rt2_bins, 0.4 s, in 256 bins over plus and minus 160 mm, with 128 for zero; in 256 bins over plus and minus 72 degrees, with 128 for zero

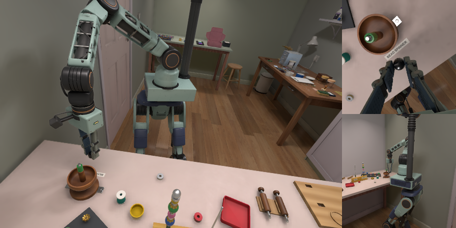R 425 -340 890, 1 0 -100, -66 -75 0, 25. Base. Camera 915 -210 1389, -80 24 -55, 21 97 13

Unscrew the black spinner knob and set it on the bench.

0 96 137 81 128 128 120 226 128 128 128
